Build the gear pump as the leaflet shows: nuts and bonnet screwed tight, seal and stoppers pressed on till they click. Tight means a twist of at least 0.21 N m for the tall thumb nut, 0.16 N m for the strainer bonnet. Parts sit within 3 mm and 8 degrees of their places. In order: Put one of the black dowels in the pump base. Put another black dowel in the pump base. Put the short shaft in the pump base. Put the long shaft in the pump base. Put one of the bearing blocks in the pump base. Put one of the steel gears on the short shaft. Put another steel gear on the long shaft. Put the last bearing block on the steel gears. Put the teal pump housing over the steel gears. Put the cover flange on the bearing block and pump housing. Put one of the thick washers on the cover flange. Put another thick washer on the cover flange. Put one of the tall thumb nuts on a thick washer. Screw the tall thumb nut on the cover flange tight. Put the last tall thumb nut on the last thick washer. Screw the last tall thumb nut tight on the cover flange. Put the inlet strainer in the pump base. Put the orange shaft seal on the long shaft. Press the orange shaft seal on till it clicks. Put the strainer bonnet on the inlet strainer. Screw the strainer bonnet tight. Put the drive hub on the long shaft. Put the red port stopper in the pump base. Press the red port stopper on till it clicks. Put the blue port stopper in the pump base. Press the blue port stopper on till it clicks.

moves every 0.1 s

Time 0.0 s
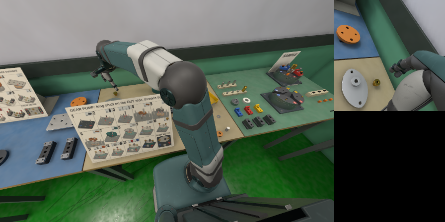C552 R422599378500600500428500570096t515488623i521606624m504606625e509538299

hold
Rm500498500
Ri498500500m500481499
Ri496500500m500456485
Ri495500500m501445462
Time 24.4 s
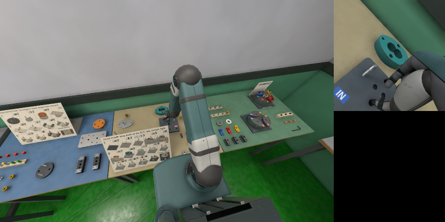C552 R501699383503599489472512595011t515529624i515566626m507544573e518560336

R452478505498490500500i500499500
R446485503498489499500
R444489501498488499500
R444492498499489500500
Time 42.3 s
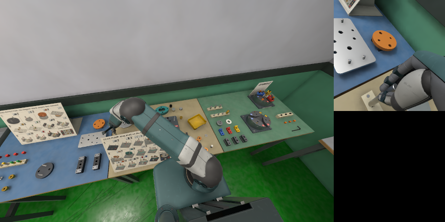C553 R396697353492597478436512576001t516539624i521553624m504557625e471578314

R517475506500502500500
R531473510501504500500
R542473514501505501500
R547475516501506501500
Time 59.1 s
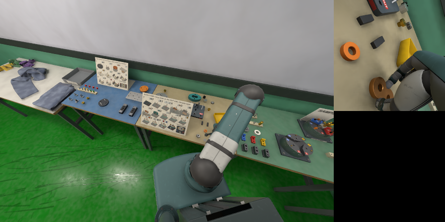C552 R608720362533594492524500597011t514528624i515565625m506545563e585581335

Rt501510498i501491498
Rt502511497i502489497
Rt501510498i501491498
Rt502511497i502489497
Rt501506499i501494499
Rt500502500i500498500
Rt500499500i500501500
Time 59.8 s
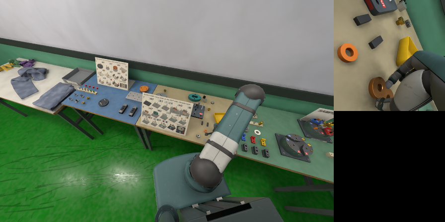C552 R608719362531595492526500597013t515527624i516565625m506545563e585580334

Rt500498500i500503500
Ri500502500
R500501500
hold
Ri500502500
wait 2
Rt501503500i500498500m500499511
Rt501509498i501492498m500499508
Rt502515496i502486496m500500503
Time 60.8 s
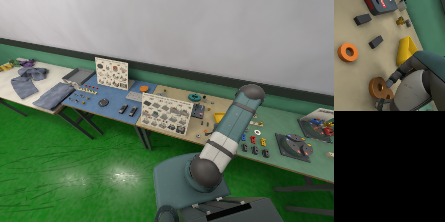C552 R608720362531595492526500597012t515527624i516566625m507543570e585580334

Rt502516496i502485496m500500497
hold
Rm500500497
Rm500500497
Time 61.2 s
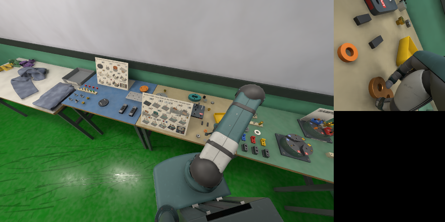C552 R608720362531595492526500597010t515529624i516564625m507544566e585580334

Rm500500497
hold
Rm500501498
hold
R500498500
R500493500
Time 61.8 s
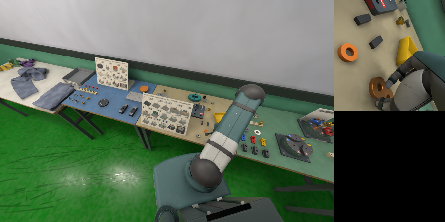C553 R608719362531595492526500597010t515529624i516564625m507544563e585580334

R499481501t501509498i501491498m500501499
R498466503t500505499i500495499
R496455508500498500500t500506499i500494499
R492451513500497500500t501508498i501492498
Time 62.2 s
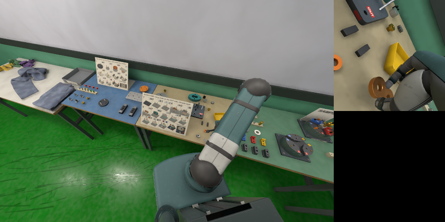C552 R607706364531595492525500597012t515528624i515565625m507545562e580568330

R489450517500496500500t501510497i502490497
R488451520500495500500t501512497i502488497
R487453523500495501500t501513496i502487496
R486455525500494501500t501515495i502486495
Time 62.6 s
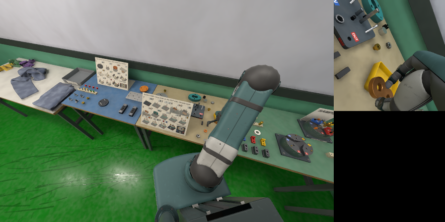C552 R602685372531595495518500598011t515529624i516564625m507545562e568551321

R485456527500494500500t501515496
R484456528500494500500
R483457529500494501500
R482458530500494501500
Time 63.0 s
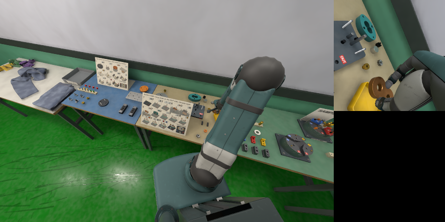C552 R596666384531595497509500600011t515529624i516564625m507545562e558541313

R481460531500494500500
R481460532500494500500
R483464529500495500500
R485470525500495500500
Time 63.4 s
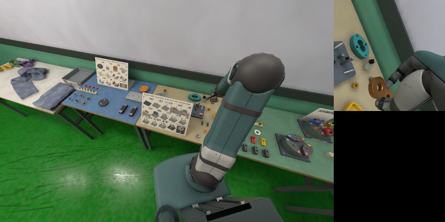C553 R589649397531595500500500600011t515529624i516564625m507545562e551538309

R489479517
R494491508
hold
R499500500500500500500
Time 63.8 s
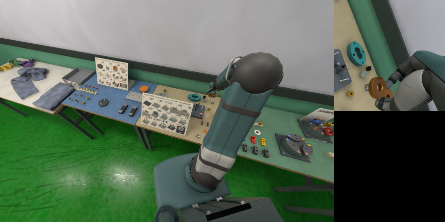C553 R586644402531595501497500600011t515529624i516564625m507545562e550537308

hold
B500500502
B500500510
B500500523
R499499500 B500500535
